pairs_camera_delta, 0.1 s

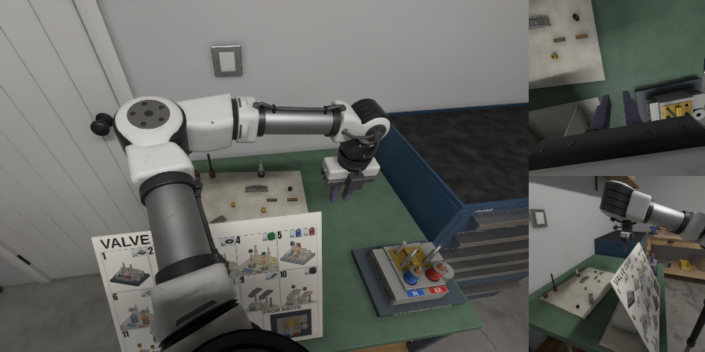R 186 51 629, -1 67 74, 99 -10 10, 22. Base. Camera 657, 0 -71 -70

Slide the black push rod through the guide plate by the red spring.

position x=-46 y=-18 z=+25 rotation rx=-0.5 ry=+0.0 rz=+0.0 | base forward=+0 left=+0 turn_left=+0.0
